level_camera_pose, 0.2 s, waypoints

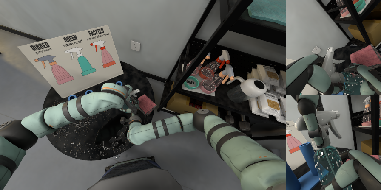R -34 572 217, -66 50 56, 65 0 76, 81, tips 13 -9 104, 18 87 105, 3 87 105. L -29 485 217, -4 100 -5, -31 -6 -95, 26, tips 13 -17 104, 18 -55 105, 3 -56 105. Base. Head -12 34. Camera 636, 9 90 44, 99 -10 0
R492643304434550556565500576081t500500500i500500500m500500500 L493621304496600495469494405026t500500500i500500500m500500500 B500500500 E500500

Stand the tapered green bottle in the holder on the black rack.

R492643304445551567577500563081i500500501m500500501 L493621304498600493510494401011t502473492i498517493m501511496
